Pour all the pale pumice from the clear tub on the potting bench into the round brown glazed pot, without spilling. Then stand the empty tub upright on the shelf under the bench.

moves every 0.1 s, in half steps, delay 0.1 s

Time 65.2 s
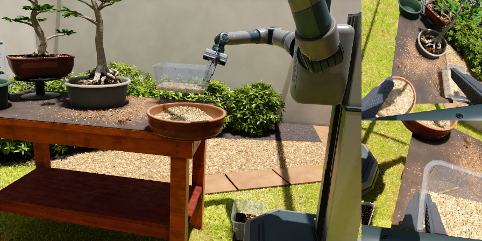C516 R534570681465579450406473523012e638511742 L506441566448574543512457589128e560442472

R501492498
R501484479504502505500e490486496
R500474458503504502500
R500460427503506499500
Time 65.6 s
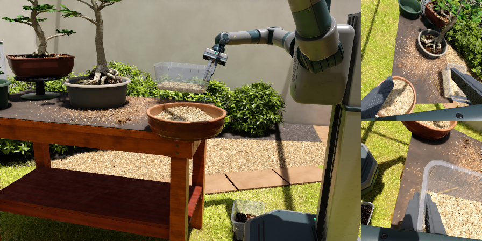C516 R534570680465579451407473524012e637509742 L506441566448574543512457589128e560442472

R500450404499506497500
R502442386498508496500
R502440377497508493500e429440478
R504438371497510493500e422432471
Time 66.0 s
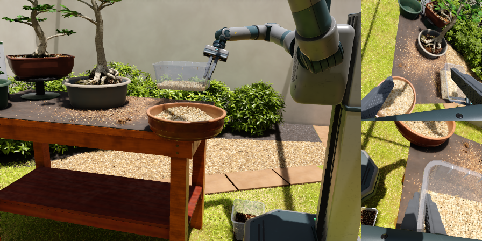C516 R534564668466581451407477528012e632504741 L506441566448574543512457589128e560442472

R505438369497510493500e417424463
R508440369497510493500e416424458
R510440368495510492500e415422451
R510442368495510492500e415418443
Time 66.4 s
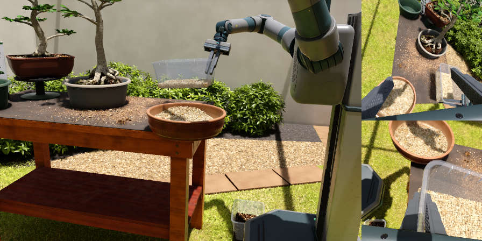C516 R534554645470582451407486535012e616490734 L506441566448574543512457589128e560442472

R511442366496510491500e411416434
R513442367496510491500e416416430
R516444367495510490500e417418421
R516444367493510489500e423418415
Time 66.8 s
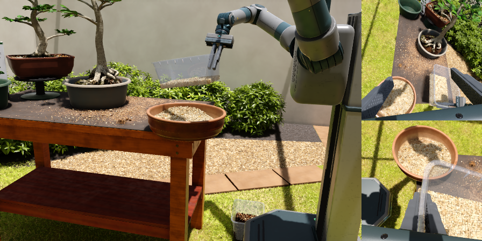C516 R536546624474583450409496541012e603477724 L506441566448574543512457589128e560442472

R516446367493510489500e426420410
R516446367492510486500e430422408
R516446367492510486500e433428403
R519446366491510485500e438434401
